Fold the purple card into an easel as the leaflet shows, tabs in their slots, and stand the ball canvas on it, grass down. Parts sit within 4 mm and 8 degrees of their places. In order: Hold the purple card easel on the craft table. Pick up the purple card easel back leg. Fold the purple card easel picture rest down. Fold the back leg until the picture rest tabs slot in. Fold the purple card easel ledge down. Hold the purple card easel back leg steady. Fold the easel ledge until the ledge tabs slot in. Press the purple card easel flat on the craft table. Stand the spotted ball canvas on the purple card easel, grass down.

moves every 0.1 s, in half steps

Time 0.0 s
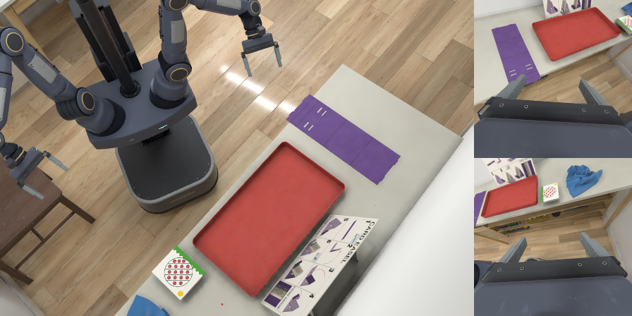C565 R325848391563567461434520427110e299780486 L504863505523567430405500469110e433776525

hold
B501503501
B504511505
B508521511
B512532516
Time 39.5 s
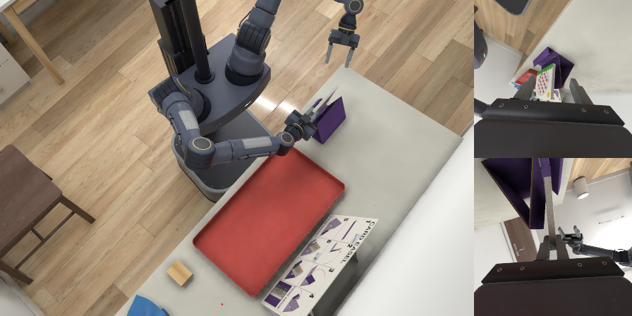C565 R550885473557535575426480565012e448833407 L576887525475570433597517481069e531812603

hold
hold
R496514498
R494532497502502498500
R494540497504502498500
R494538501
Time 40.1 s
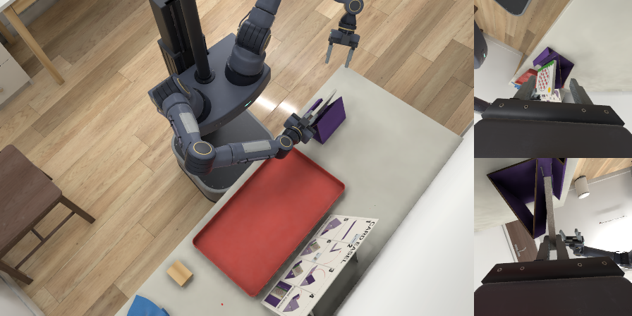C565 R549890472557534575427480565012e448838405 L576887525475570433597517481069e531812603

R496530500502500500500
R498520498
R498512500
R498508500
hold
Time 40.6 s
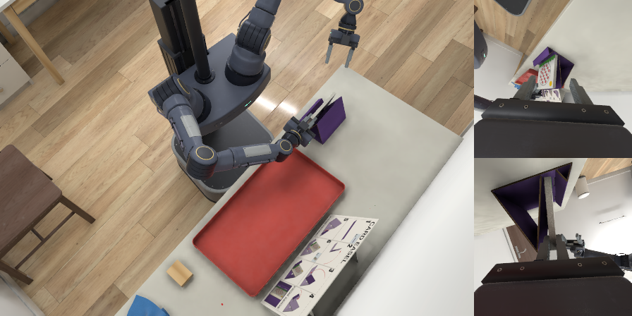C565 R549896472557533575427480565012e448843405 L576887525475570433597517481069e531812603

hold
R496502500500500500510
R496500500500500500507
hold
hold
hold
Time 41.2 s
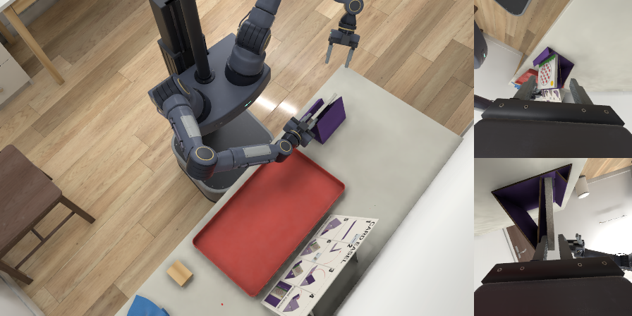C565 R549896472557533575427480565019e448844404 L576887525475570433597517481069e531812603

hold
hold
R491494491
R482490482
R478488476
R477486474
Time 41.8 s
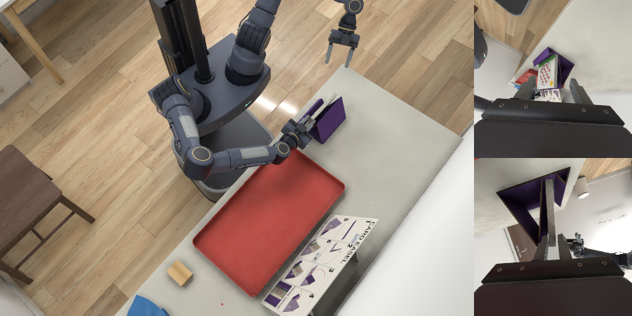C565 R547895469557533575427479565019e445842403 L575887525475570433597517481069e531812603

R473484470
R469478465500500500516
R462466455
R457456448500500500526e450458499
R462454455e456460502
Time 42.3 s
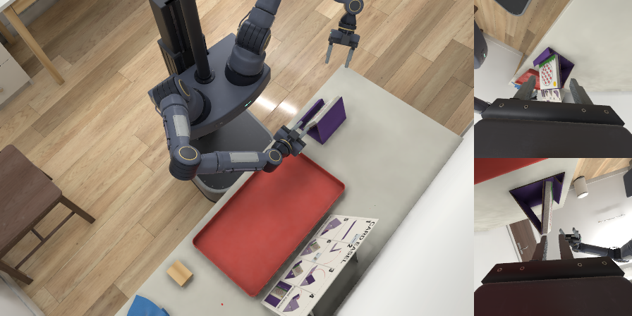C565 R538888458558533575427479565030e434835402 L575887525475570433597517481069e531812603

R471460467e468468505
R484476483
R493490495
hold
hold
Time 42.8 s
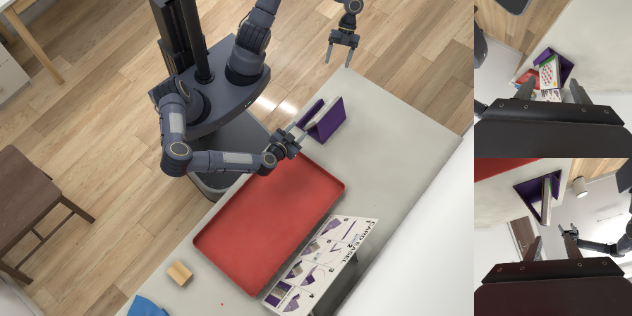C565 R535882453557533575427479565045e430831403 L576887525475570433597517481069e531812603

hold
hold
hold
R498500500
hold
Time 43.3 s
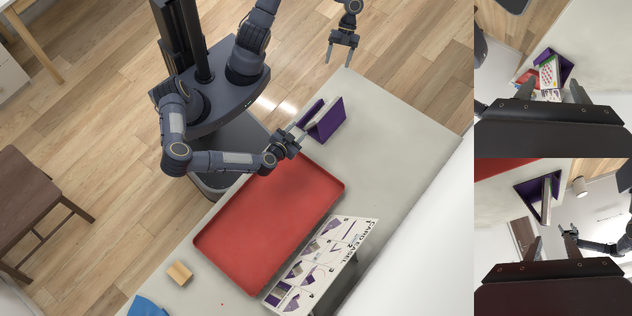C565 R535882453557533575427479565045e430831402 L575887525475570433597517481069e531812603

hold
hold
hold
hold
hold
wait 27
done
